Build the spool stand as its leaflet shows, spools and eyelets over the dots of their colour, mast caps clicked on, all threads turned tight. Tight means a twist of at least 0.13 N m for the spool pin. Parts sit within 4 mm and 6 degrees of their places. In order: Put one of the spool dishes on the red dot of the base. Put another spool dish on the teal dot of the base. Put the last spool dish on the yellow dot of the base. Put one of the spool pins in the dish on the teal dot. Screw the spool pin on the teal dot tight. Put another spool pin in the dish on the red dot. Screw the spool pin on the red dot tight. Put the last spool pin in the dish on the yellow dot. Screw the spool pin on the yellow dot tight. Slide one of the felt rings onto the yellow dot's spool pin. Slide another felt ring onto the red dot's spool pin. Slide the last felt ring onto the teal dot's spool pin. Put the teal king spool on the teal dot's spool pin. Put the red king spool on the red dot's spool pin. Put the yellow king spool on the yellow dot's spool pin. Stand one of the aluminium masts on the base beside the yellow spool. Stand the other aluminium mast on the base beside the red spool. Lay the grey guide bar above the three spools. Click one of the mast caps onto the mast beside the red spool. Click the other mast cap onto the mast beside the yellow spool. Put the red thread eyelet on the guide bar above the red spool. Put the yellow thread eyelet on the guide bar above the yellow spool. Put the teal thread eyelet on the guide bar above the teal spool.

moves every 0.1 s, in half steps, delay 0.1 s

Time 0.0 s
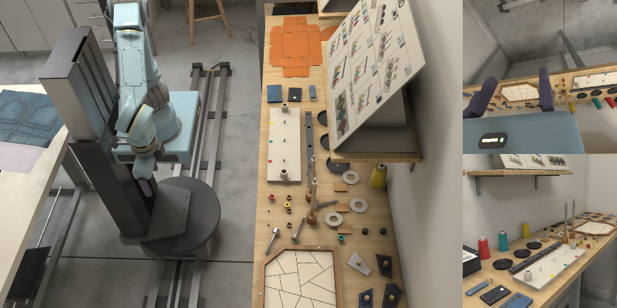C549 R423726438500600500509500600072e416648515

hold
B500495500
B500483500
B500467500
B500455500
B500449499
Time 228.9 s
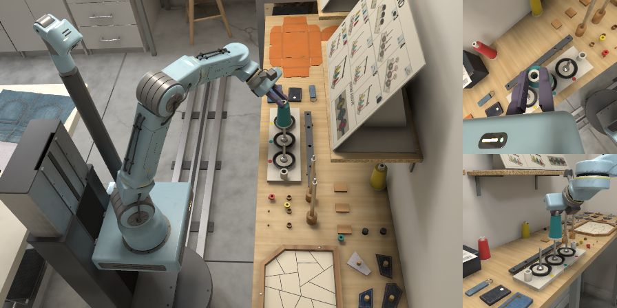C549 R517738504567559455444500417017e435681467

R504524498
R500526500
R500536500
R502550501
R502556501
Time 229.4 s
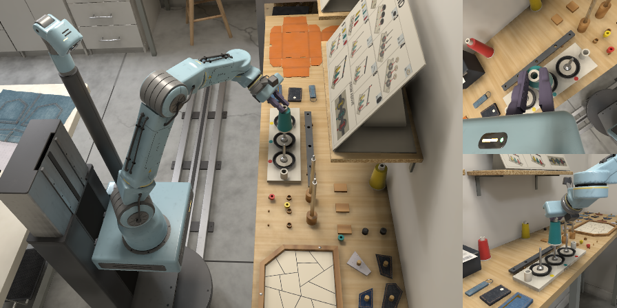C549 R517745504567559455444500417017e437682467

R500556500
R500546500
R500536500
R500524500
R500518500
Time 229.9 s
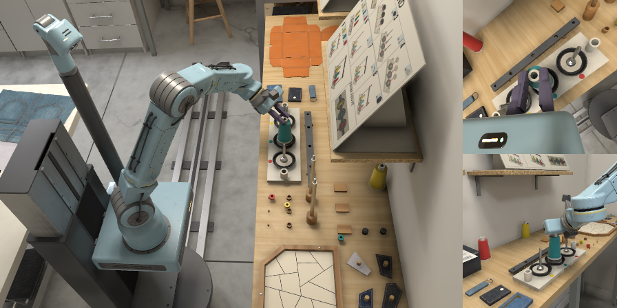C549 R517758504567559455444500417017e442686470

hold
hold
hold
R500502500502500501510
R500502500502500501509
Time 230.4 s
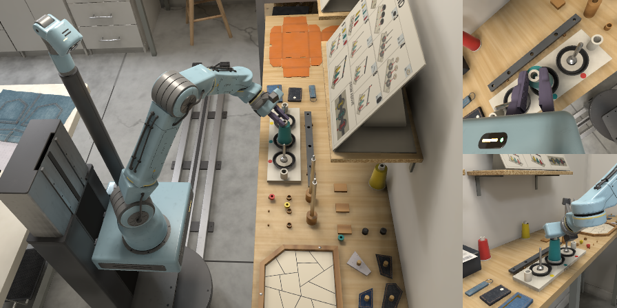C549 R517760504567559455444500417017e443686471

hold
hold
R500498500
R499490497
R501480496500500500503
R512474501500494500500
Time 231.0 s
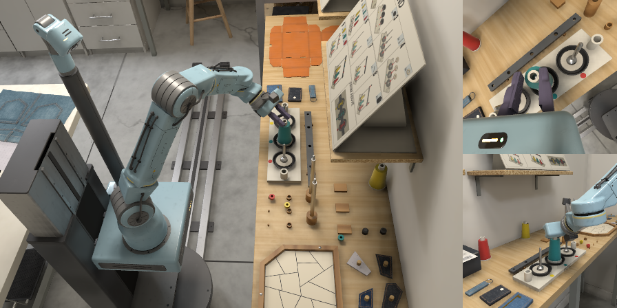C549 R517760504567560455444500417026e443686470

R530476508500488500500
R559484520500480500500
R584494530500474500500e542522495
R594504532500472500500e555532496
R600510531498474499500
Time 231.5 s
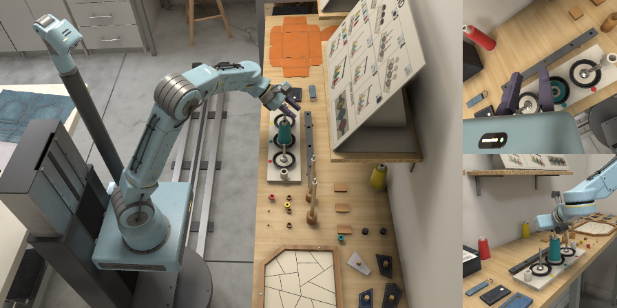C549 R529755508572560465456500410029e446687469

R599514532498478499500
R598516534501480498500
R596516533501480498500
R598514534501480498500
R599512535500484500500
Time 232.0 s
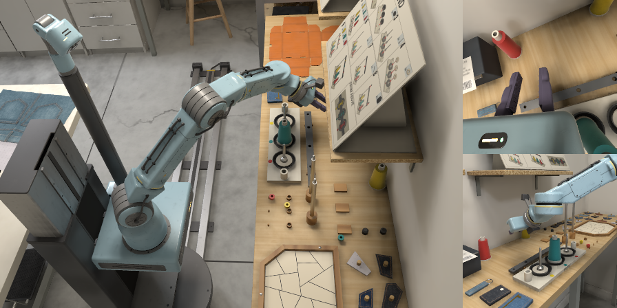C549 R556758516578560480476500403029e462700471

R596508533500486500500
R587508532501486498500
R575504529501488498500
R563502525500490500500
R547502520498492499500
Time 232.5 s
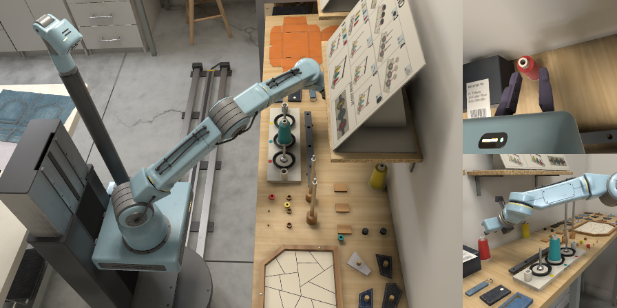C549 R580760525580560491488501401029e476721478

R528500509
R511500505
hold
hold
hold
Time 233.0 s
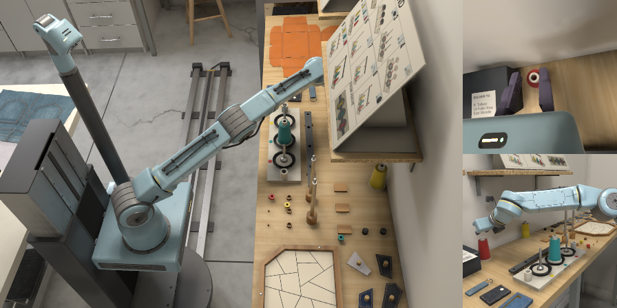C549 R587761527580559493492500400029e479731483

R500508500
R502518501
R502524501
R501524503
R501518506
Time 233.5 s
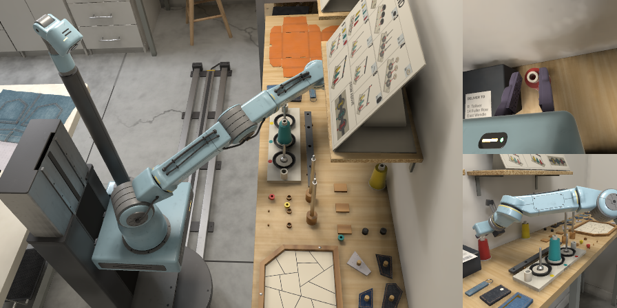C549 R587765528580559493492500400029e480732483

R502512508
R499506504
R499502502
hold
R500500500500500500471
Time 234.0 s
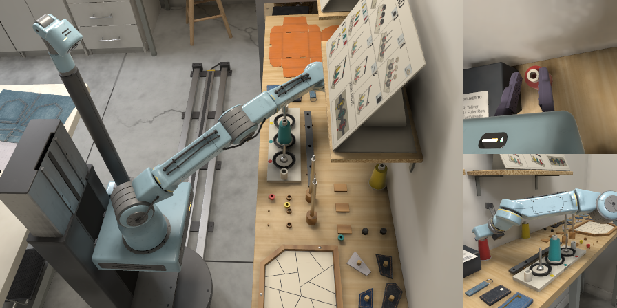C549 R587767529580559493492500400029e480734484

R500500500
hold
hold
hold
hold
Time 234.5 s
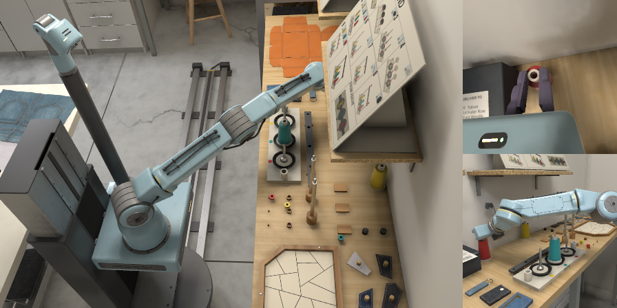C549 R587767529581559493492500400018e480734484

R500498500
R500490500
R500480500
R500482500
hold
hold
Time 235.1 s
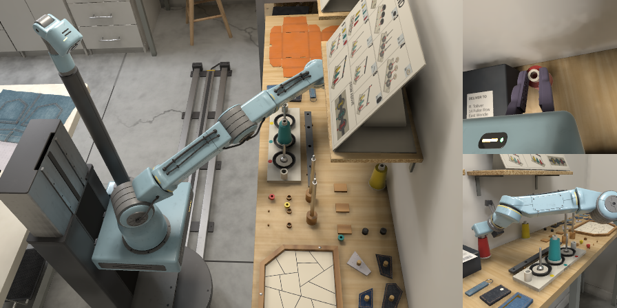C549 R587764529580559493492500400018e480733484

R487494494501502498500e498476482
R474486485502506497500
R457478471501512496500
R441478465499518497500
R427474454499522494500
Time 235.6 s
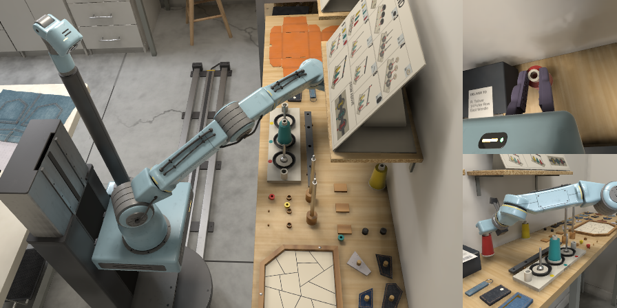C549 R582761526581557490487501401018e477724480

R421472449500524493500
R413472446499526494500
R411470445499526494500e441428480
R411468445499526494500e443436481
R414464445499528497500e442442483
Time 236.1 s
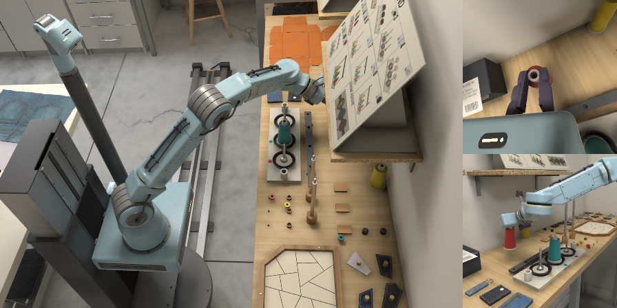C549 R560754512580552472466502406018e462701473

R416458449500528500500
R419452448502530504500
R419452448504532508500
R419458445506530509500
R416468442504528508500
